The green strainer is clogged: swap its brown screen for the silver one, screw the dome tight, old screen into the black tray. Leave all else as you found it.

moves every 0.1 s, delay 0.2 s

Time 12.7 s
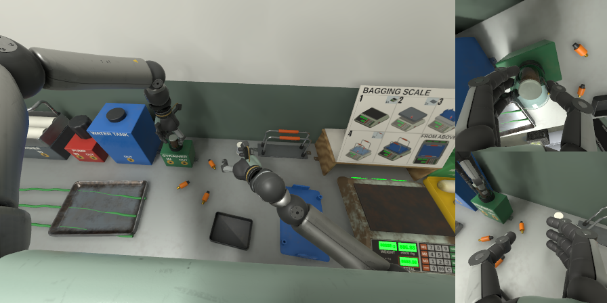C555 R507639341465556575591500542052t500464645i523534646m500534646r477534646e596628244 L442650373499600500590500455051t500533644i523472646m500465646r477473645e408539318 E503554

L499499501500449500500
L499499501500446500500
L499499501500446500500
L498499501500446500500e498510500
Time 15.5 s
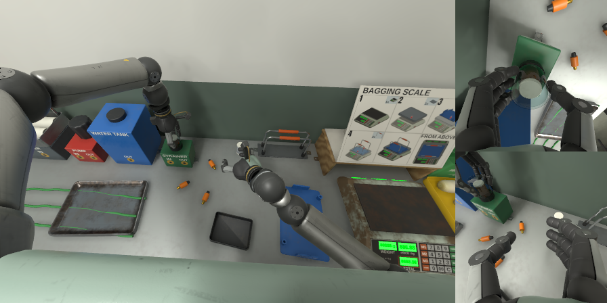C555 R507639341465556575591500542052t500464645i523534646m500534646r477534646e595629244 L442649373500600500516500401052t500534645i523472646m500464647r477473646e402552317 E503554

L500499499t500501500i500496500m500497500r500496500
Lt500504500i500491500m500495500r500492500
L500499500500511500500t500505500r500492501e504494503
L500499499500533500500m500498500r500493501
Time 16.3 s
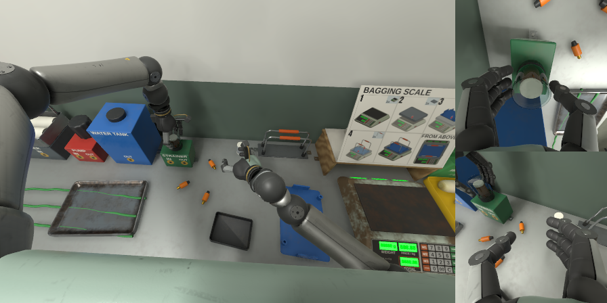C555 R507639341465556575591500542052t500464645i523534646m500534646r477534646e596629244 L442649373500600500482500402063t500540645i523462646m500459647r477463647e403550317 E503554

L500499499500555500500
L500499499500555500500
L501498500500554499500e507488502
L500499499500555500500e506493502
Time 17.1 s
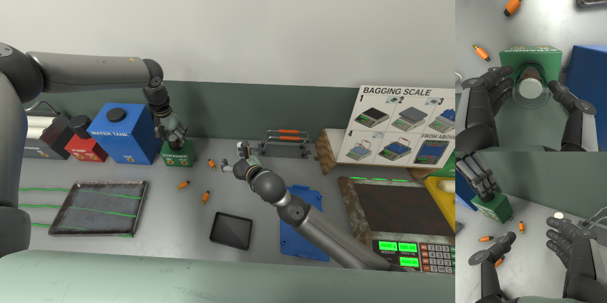C555 R507639341465556575591500542052t500464645i523534646m500534646r477534646e596629244 L442649374501600500404500527060t500539645i523462646m500462647r477462647e406541318 E503554

L501498499500555500500e504502502
L501499499500555500500
L501499499501555500500e502501501
L500499499501555500500e502502501
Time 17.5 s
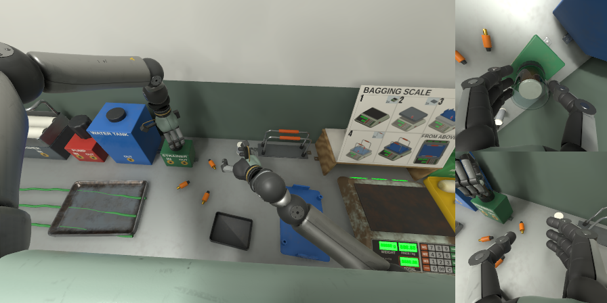C555 R507639341465556575591500542052t500464645i523534646m500534646r477534646e596629244 L442649374500600499455501589060t500539645i523462646m500462647r477462647e407542318 E503554

L499500498500555500500e502501501
L501498499500555500500e502501501
L501499499500555500500t500497500i500503500m500503500r500503500e502501501
L500499499500555500500t500495500i500506500m500507500r500505500e502501501
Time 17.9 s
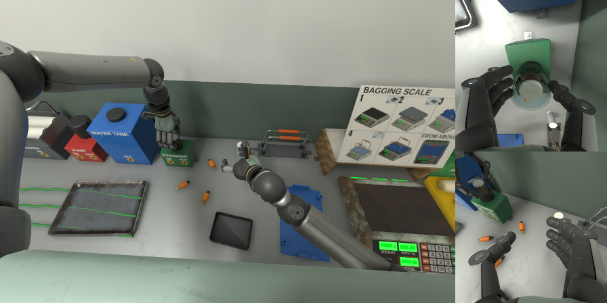C555 R507639341465556575591500542052t500464645i523534646m500534646r477534646e596629244 L442649374500600500536500593060t500539645i523462646m500462647r477462647e407541318 E503554

L500499499500545500500i500505500m500505500
L500499499500523500500t500495500i500505500m500505500r500505500
L500499499500506500500t500501500i500505500m500499500r500505500
Lt500501500r500505500
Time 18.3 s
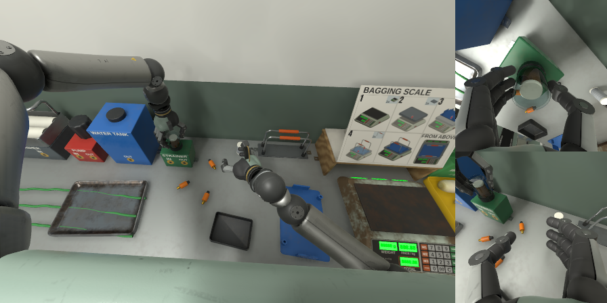C555 R507639341465556575591500542052t500464645i523534646m500534646r477534646e596629244 L442649374500600500588501547054t500537645i523467646m500465647r477466647e407541318 E503554

Lt500495499i500501500m500503499r500502499
L500499498500489500500t500483497i500505499m500509499r500506499
L501499498500468500500t500473492i500510497m500515497r500510497
L500499499500451500500t500472491i500512497m500517497r500512497
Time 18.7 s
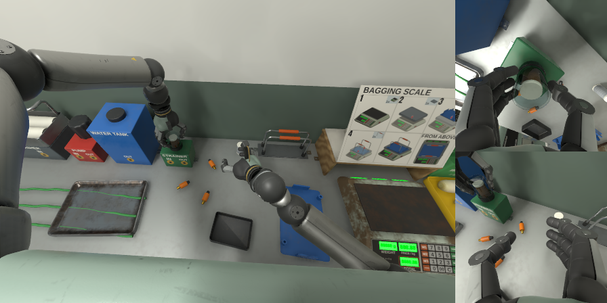C555 R507639341465556575591500542052t500464645i523534646m500534646r477534646e596628244 L442649374500600499589501546055t500537645i523470646m500464647r477471647e408540318 E503554

L499499498500445500500t500471491i500511498m500520496r500514497
L500498498500445500500t500472491
L500498498500445500500
L501499498500445500500
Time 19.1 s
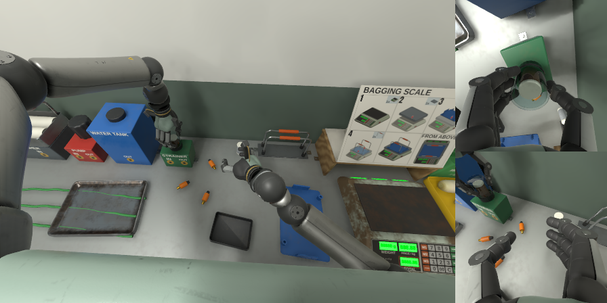C555 R507639341465556575591500542052t500464645i523534646m500534646r477534646e596628244 L442649374500600499535501594051t500533644i523474645m500465647r477472646e405545317 E503554

L501498499500445500500e500507500
Re499500501 L501498499500446500500e502500501
L501498499500445501500e502501502
Re499500501 L501499499500445501500e502500501
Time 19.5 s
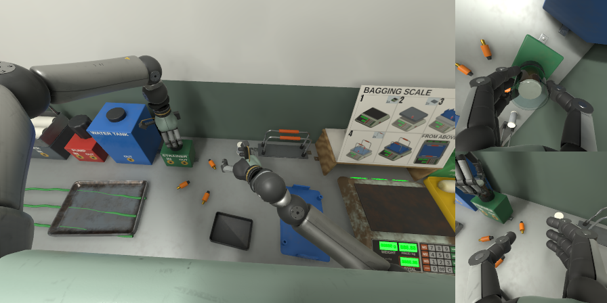C555 R507639341465556575591500542052t500464645i523534646m500534646r477534646e596628244 L442649374501600499454501589051t500533644i523474646m500465647r477472646e404549317 E503554

L501498499500445500500e502499500
Re499500500 L501498500501445500500e502500501
L501499500501445501500e502501501
L501498500500446501500e503502502
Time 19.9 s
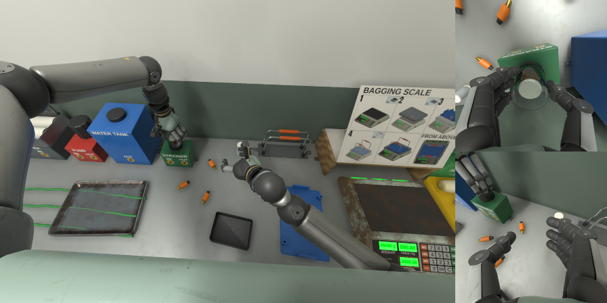C555 R507639341465556575591500542052t500464645i523534646m500534646r477534646e596629244 L441649373501600499403501526051t500533644i523474646m500465647r477472646e404549317 E503554

L501498501500445500500e502503501
L501499501500444500500e502500502
L501499501500445500500e504497502
Re499499500 L501498501500446501500e504499502
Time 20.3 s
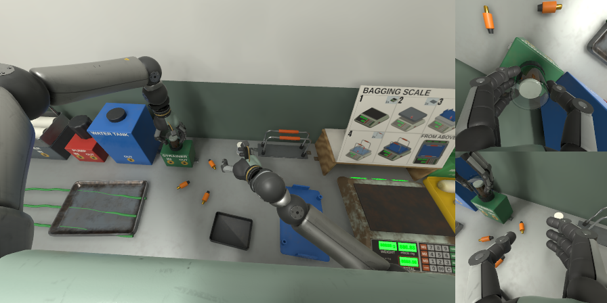C555 R507639342465556575591500542052t500464645i523534646m500534646r477534646e596629244 L442649373501600500416500446051t500533644i523474646m500465647r477473646e403550317 E503554

L500499501500445501500e503501502
L500499501500445500500t500484496i500505498m500511498r500507498e502501501
L500498501500444500500t500498500i500501500m500501500r500501500
L499499501500456500500t500501500i500499500m500499500r500499500
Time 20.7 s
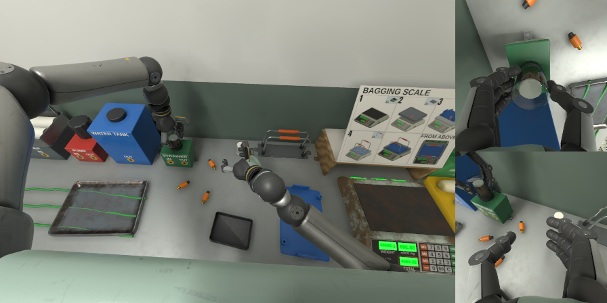C555 R507639342465556575591500542052t500464645i523534646m500534646r477534646e596628244 L442649373500600500484500401051t500534644i523474646m500465647r477473646e403549317 E503554

L499499500500477500500r500499500
Li500498500m500498500r500498500
Lt500499500i500498500m500498500r500498500
Lt500502499i500494500m500495500r500495500
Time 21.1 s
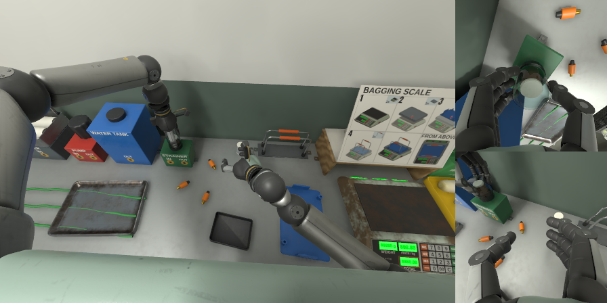C555 R507639341465556575591500542052t500464645i523534646m500534646r477534646e596629244 L442648374500600500534500406055t500537645i523474646m500464647r477472646e403551316 E503554

Lt500504500i500490500r500491500
Lt500504500i500491501m500497500
L500499499500514500500m500500499
L501499499500536500500t500501500m500502500e505491503
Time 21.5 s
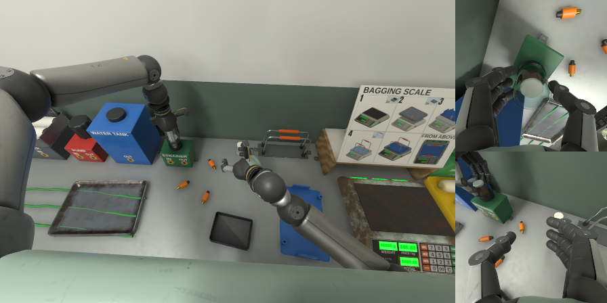C555 R507639341465556575591500542052t500464645i523534646m500534646r477534646e596629244 L442648374500600500534500406060t500539644i523469646m500461647r477468646e403552316 E503554

L501499499500551500500t500499500
L501499498500555501500i500499500
L500499498500555500500
L500499498500555500500e506488502
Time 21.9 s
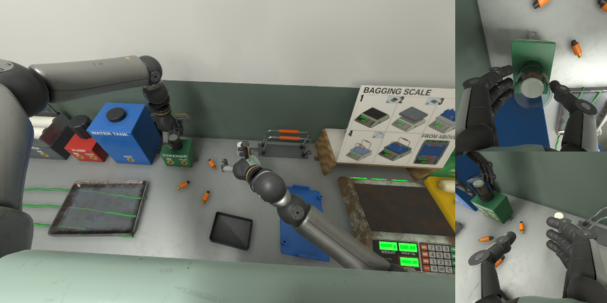C555 R507639341465556575591500542052t500464645i523534646m500534646r477534646e596629244 L442649374500600500478500402061t500541645i523463647m500461646r477462646e404548317 E503554

L500499499501555500500
L500499499500555500500
L500499498500555500500
L501498499500555500500
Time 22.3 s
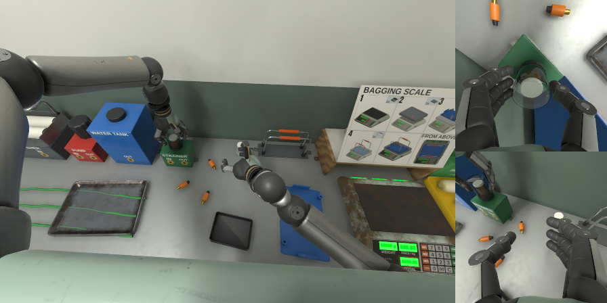C555 R507639341465556575591500542052t500464645i523534646m500534646r477534646e596629244 L442648374500600500413500450060t500540645i523462647m500462647r477462646e405544317 E503554

L500499499500555500500e505498502
L500499499500554500500e502501501
L500500498500555500500e501504501
L501499499500555500500e501504501
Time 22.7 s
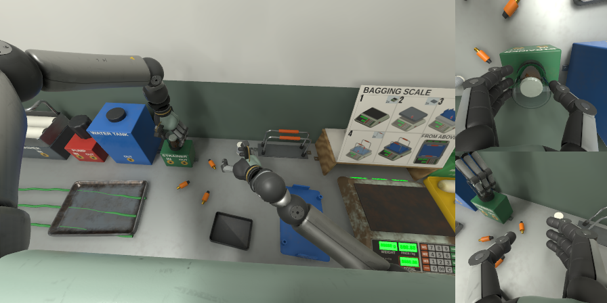C555 R507639341465556575591500542052t500464645i523534646m500534646r477534646e596629244 L442648374500600500405500531060t500540645i523462647m500462647r477462646e407540318 E503554

L500499499500555500500
L500499499500554500500e502501501
L501498499501555499500
L500499499500555500500e502501501
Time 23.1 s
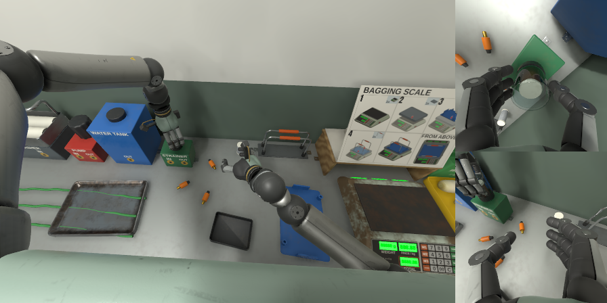C555 R507639341465556575591500542052t500464645i523534646m500534646r477534646e596628244 L442649373500600499450501586060t500540645i523462647m500462647r477462646e407541318 E503554

L500498499500556500500e504503502
L500500498500555500500
L501499499501555500500e502501501
L501499499500554500500
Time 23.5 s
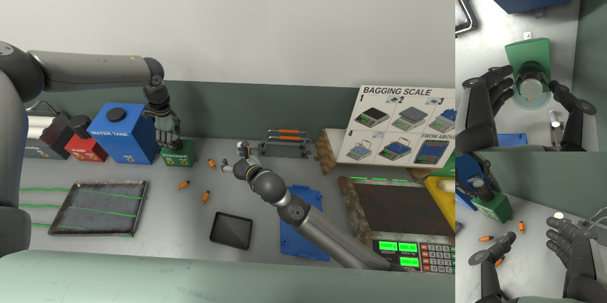C555 R507639341465556575591500542052t500464645i523534646m500534646r477534646e596628244 L442648373500600499541501591060t500540645i523462647m500462647r477462646e407541318 E503554

L499500498500555500500t500496500i500504500m500504500r500504500e501504501
L500498499500555500500t500493500i500505500m500507500r500505500e499503500
L500499498500541500500t500490500i500505500m500505500
L501499499500518500500t500501500i500505500m500505500r500505500
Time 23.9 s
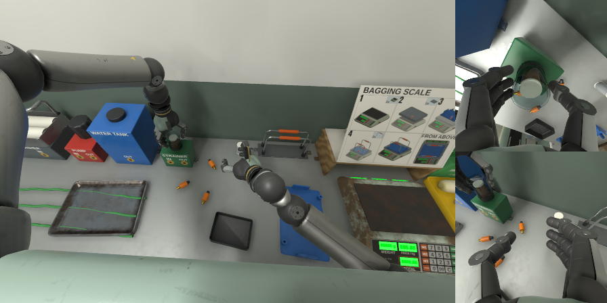C555 R507639341465556575591500542052t500464645i523534646m500534646r477534646e596628244 L442649373499600500595501532058t500539645i523464647m500463647r477464646e407541318 E503554

L500499499t500501500i500505500m500501500r500505500
Lt500502500i500505500m500501500
Lt500492499i500502499m500503499r500502500
L500499499500486500500t500481496i500507498m500509498r500506499
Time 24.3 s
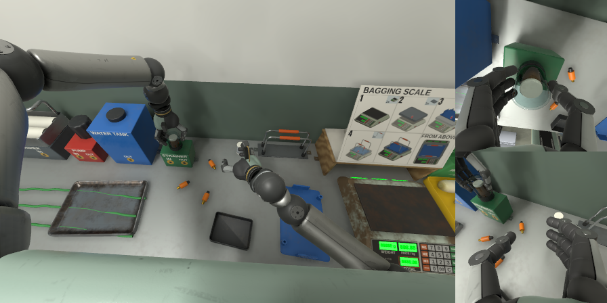C555 R507639341465556575591500542052t500464645i523534646m500534646r477534646e596628244 L442648374499600500600501506056t500538645i523469647m500465647r477469646e407540318 E503554

L500499499500463500500t500471492i500511497m500514497r500511497
L500499499500449500500t500471491i500511497m500516497r500511497
L499498499500445500500t500471491i500512497m500519496r500513497
L499498499500445500500m500520496
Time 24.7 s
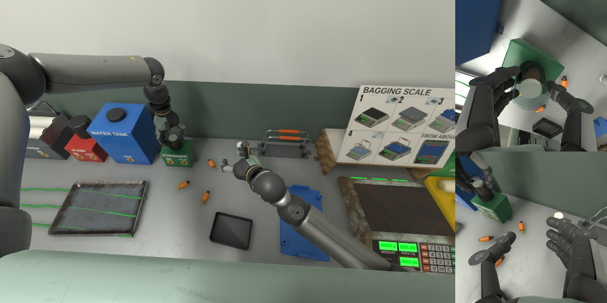C555 R507639341465556575591500542052t500464645i523534646m500534646r477534646e596628244 L442649374500600499591501541052t500534644i523473646m500464647r477472646e406542318 E503554

L500498498500445500500
L500498498500445500500
L500498498500445500500e500502500
L500498498500445501500
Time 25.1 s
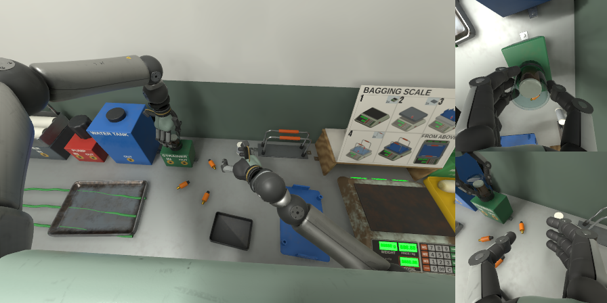C555 R507639341465556575591500542052t500464645i523534646m500534646r477534646e596628244 L442648374500600499531501595051t500534644i523474646m500465647r477472646e404548317 E503554

L501498498500445501500e502499502
L501498499500444500500
L501498499500445500500e501499502
L501498499500446500500
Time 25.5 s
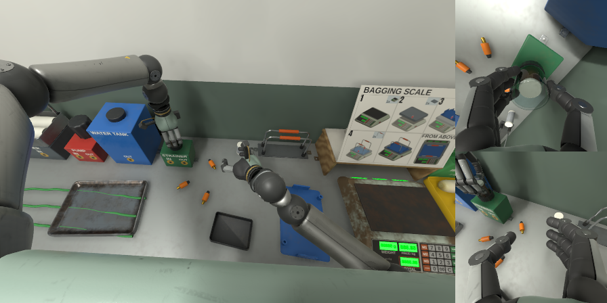C555 R507639341465556575591500542052t500464645i523534646m500534646r477534646e596629244 L442648373500600499450500587051t500534644i523474646m500465647r477472646e404549317 E503554

L501498499500445500500e502498501
Re498501498 L501498499500445500500
L502498500500444500500e503499501
L501498500500445500500e503499501
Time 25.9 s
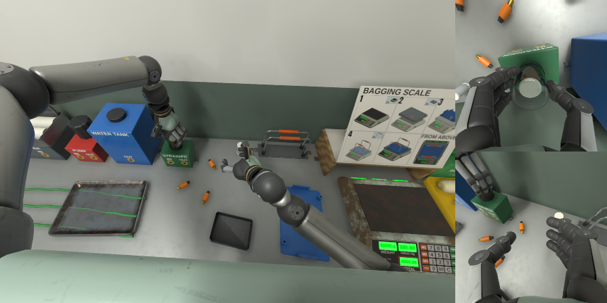C555 R507639341465556575591500542052t500464645i523534646m500534646r477534646e596629244 L442649373501600500403501522051t500533644i523474646m500465647r477472646e403550317 E503554

L501498500500446501500e504498502
L501498500500445500500e502499501
L501498500500444500500e502500501
L501498501500444500500e502502502
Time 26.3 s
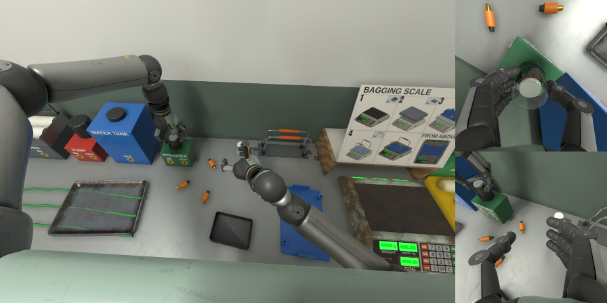C555 R507638341465556575591500542052t500464645i523534646m500534646r477534646e595629244 L442648373500600500412500452051t500534644i523474646m500465647r477472646e403548317 E503554

L501498501500445501500t500473491m500518496r500512497e503500503
L501498501500445501500t500487497i500505499m500509499r500506499
L500498501500446500500t500499500i500499500m500500501r500500501e501506501
L500498501500460500500t500501500m500499500r500499500
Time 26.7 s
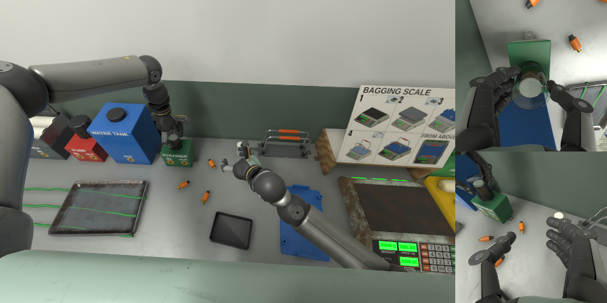C555 R507639341465556575591500542052t500464645i523534646m500534646r477534646e595629244 L442648373500600500488500401051t500534644i523474646m500465646r477473646e403549317 E503554

L500499500500481500500m500499500r500499500
Lt500499500i500498500m500498500r500498500
Lt500499500i500498500m500498500r500498500
Lt500503500i500494500m500495500r500494500
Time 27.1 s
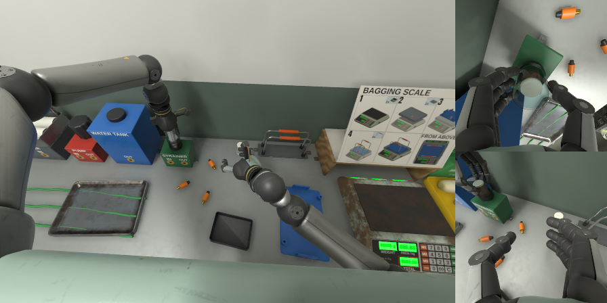C555 R507639341465556575591500542052t500464645i523534646m500534646r477534646e595629244 L442648374500600500535500406056t500537645i523473646m500464647r477472646e403551317 E503554

L500499499500505500500t500504500i500491501m500496500r500492500
L500499499500524500500t500504500m500498500
L501499499501542500500i500494501m500501500r500495500
L501499499501550500500t500501500i500497500m500502500e503489502
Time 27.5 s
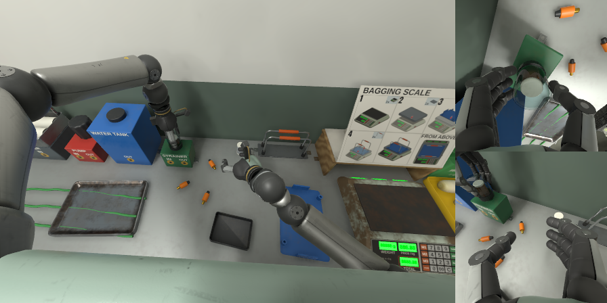C555 R507639341465556575591500542052t500464645i523534646m500534646r477534646e595629243 L442648374500600500527500404062t500540645i523466646m500460647r477466646e403551317 E503554

L500499498500551500500t500499500
L500498498500551500500
L500499498500551500500
L500499499500551500500e506488502
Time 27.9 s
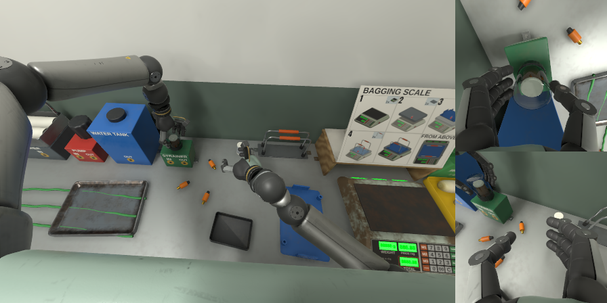C555 R507639341465556575591500542052t500464645i523534646m500534646r477534646e595629243 L442648374500600500455500411062t500541645i523462647m500461647r477463646e404547317 E503554

L500499499500551500500
L500499499500551500500
L501499499500551500500
L501499499500551500500e503497501
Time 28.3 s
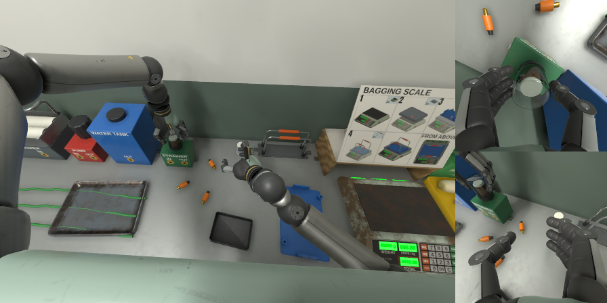C555 R507639341465556575591500542052t500464645i523534646m500534646r477534646e596629243 L442648374500600500405500468061t500540645i523462647m500461647r477462646e406542317 E503554

L500499499501550500500e502502501
L499500498500551500500e501504501
L500499499500551500500
L501499499500551500500e502501501
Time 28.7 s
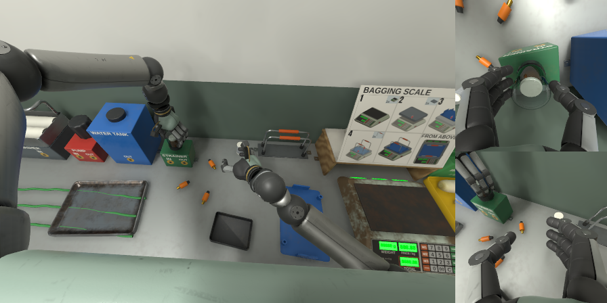C555 R507639341465556575591500542052t500464645i523534646m500534646r477534646e595629244 L442648374500600500410500544061t500540645i523462647m500461647r477462646e407540318 E503554

L501498499500551500500
L500499499500551500500e501503501
L501499499501551499500
L500500498500551500500e501504501
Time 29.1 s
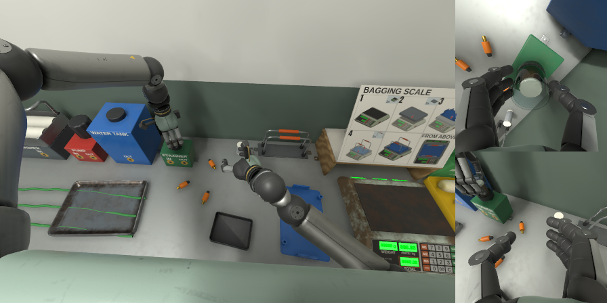C555 R507639341465556575591500542052t500464645i523534646m500534646r477534646e595629244 L442648374500600499466500594061t500540645i523462647m500461647r477462646e407540318 E503554

L500498499500551500500
L500499499500551500500e502501501
L501499499501551500500t500498500i500502500m500502500r500502500
L500500498500551500500t500494500i500505500m500506500r500505500e502501501
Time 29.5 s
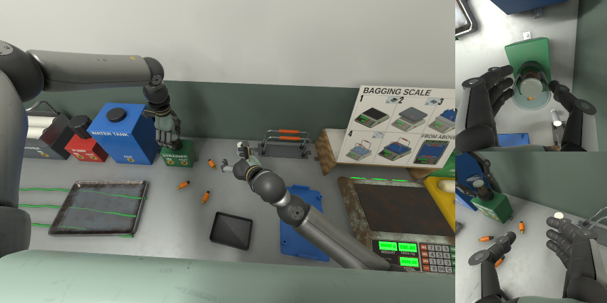C555 R507639341465556575591500542052t500464645i523534646m500534646r477534646e596629243 L442648374500600499542501591061t500540645i523462647m500461647r477462646e407541318 E503554

L500498499500546500500t500491500m500509500
L500499499500527500500t500495500i500505500m500505500r500505500e502502501
Lt500501500i500505500m500500499r500505500
Li500505500
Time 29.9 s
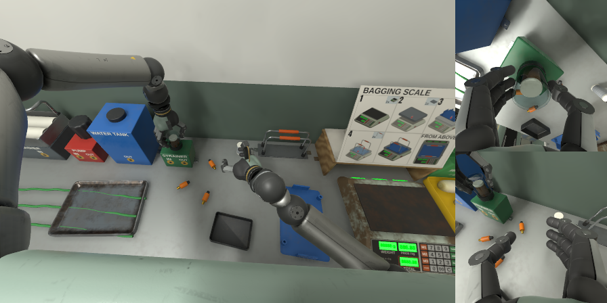C555 R507639341465556575591500542052t500464645i523534646m500534646r477534646e596629244 L442648374500600500588501547054t500537645i523465647m500465647r477466646e407540318 E503554

Lt500494499i500502500m500504499r500502500
Lt500482496i500506499m500510499r500506499
Lt500472492i500511497m500515497r500511497
Lt500471491i500512497m500517497r500512497
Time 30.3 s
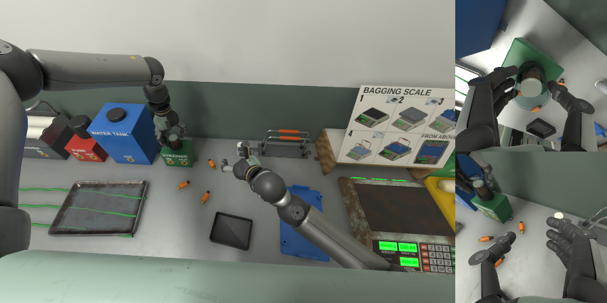C555 R507639341465556575591500542052t500464645i523534646m500534646r477534646e596629244 L442648374500600500592501540054t500536645i523470647m500465646r477470646e407540318 E503554

Lt500471491i500512497m500521496r500513497
L499499498500495500500
L499498499500477500500
L499498499500458500500
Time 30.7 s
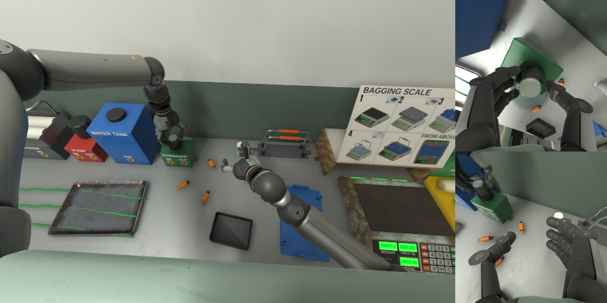C555 R507639341465556575591500542052t500464645i523534646m500534646r477534646e595629243 L442648374499600500591501541051t500533644i523473646m500465647r477473646e407540318 E503554

L499497499500450500500
L499497499500448500500
L499497499501449500500
L499497499501449500500
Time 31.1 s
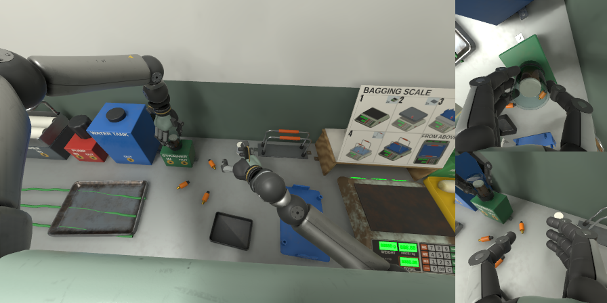C555 R507639341465556575591500542052t500464645i523534646m500534646r477534646e596629243 L442648374500600499551501586051t500533644i523474646m500465647r477473646e406544317 E503554

L498496499500449500500e499504500
L498496499500449500500e502499500
L499496499500449501500e503500501
L499496499500449500500e500498501
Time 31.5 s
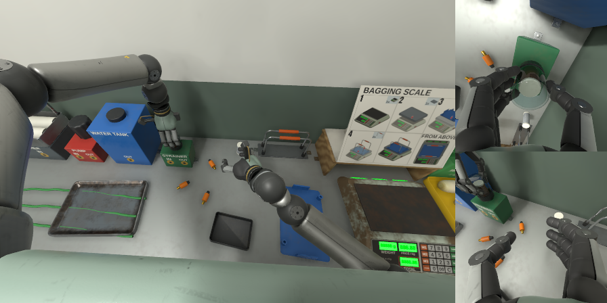C555 R507639341465556575591500542052t500464645i523534646m500534646r477534646e596629243 L442648374501600499486501599051t500533645i523474646m500465647r477472646e404548317 E503554

L499496499500449500500e500498501
L499496498500449500500e501499500
L499496498500449501500e499502501
L499496498500449501500t500474492m500522495e500499501
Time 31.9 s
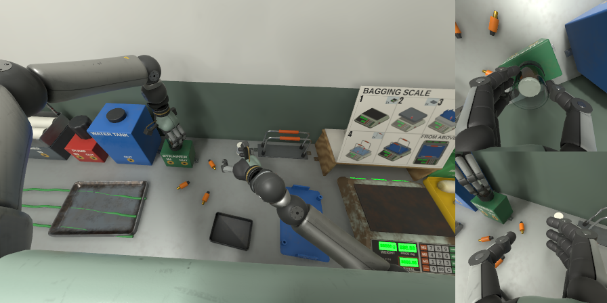C555 R507639341465556575591500542052t500464645i523534646m500534646r477534646e596629243 L441648373501600499420501560051t500532645i523473646m500464647r477472646e403548316 E503554

L499496498500448501500e501499501
L499496498500449501500e502499501
L499496499500449501500e500499502
L499496499500449500500e501496501
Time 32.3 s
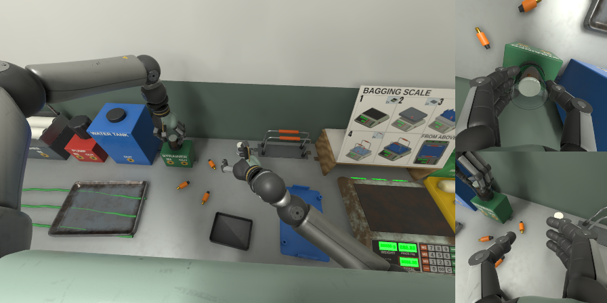C555 R507639341465556575591500542052t500464645i523534646m500534646r477534646e596628243 L441648373501600500403500478051t500532645i523473646m500464647r477472646e402548316 E503554

L499497499500449500500e501498501
L499496499500449501500e504501501
L499496499500449501500e503502501
L499496499500449501500e503497502
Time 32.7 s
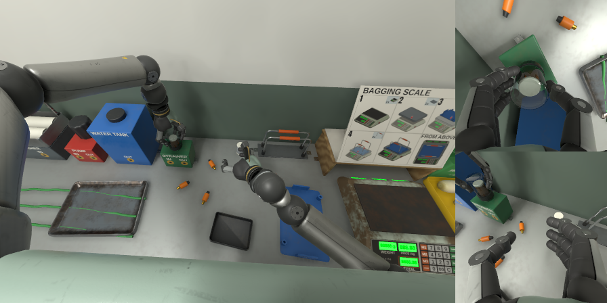C555 R507639341465556575591500542052t500464645i523534646m500534646r477534646e596628244 L441647373501600500446501416051t500532645i523473646m500464647r477472646e402548316 E503554

Re499498499 L499497499500449500500e504497502
L501499498500454500500t500475492i500510497m500521495r500512497
L501500498500472500500
hold
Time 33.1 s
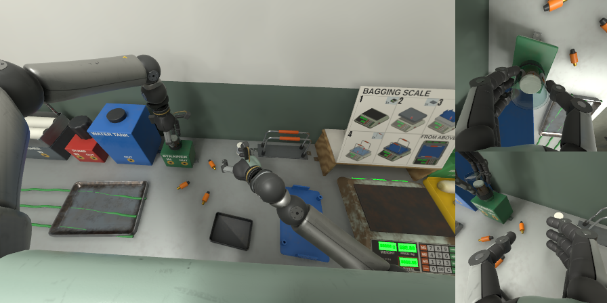C555 R507639341465556575591500542052t500464645i523534646m500534646r477534646e596628244 L441647373500600501519501402051t500533645i523473646m500464647r477472646e402547316 E503554

L500499499
hold
L500496499t500474492i500510498
L500487499
L500476499
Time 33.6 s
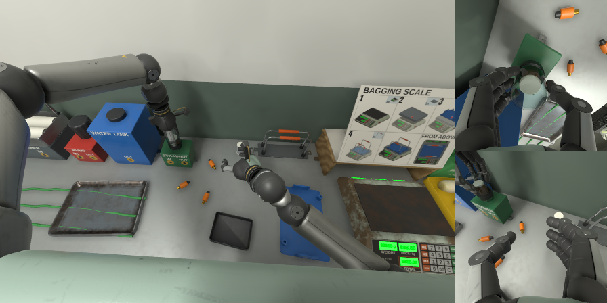C555 R507639341465556575591500542052t500464645i523534646m500534646r477534646e595629243 L442647373500600501534500406051t500533645i523473646m500464647r477472646e402549316 E503554

L501465498e504474500
R498499499 L501457498e505466499
R489499502500498500500 L499453498e503465496
R478500507500497500500 L494455498501500501500e500464492
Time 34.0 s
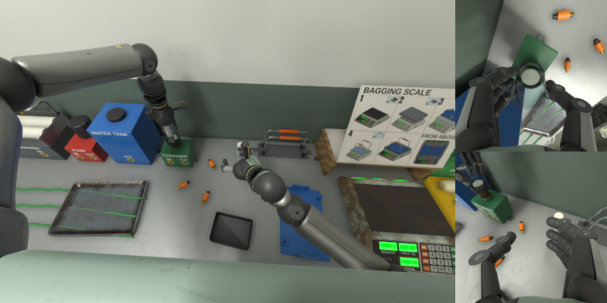C555 R507639341465556575591500542052t500464645i523534646m500534646r477534646e596629243 L442638373500600501534500406051t500533645i523473646m500464647r477472646e401543315 E503554

R465500512500495500500 L482461496509500504500e484468482
R454499515499494500500 L470468494518500506500e466478471
R448499517499493499500 L458476491524500508500e454490462
R445498518500492499500 L452479490527500509500e448504456
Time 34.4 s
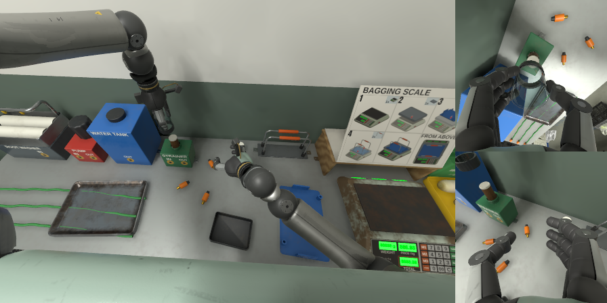C555 R497639345462556573589500546052t500464645i523534646m500534646r477534646e588631249 L438619373497600507534507406051t500533645i523473646m500464647r477472646e397527310 E503554

R445499518500493500500 L450481491528500509500
R447499518499493500500 L452482492528500509500
R451499517499493500500e457493523 L458483492525500509500
R459499514499494500500e465491521 L464485493522500508500
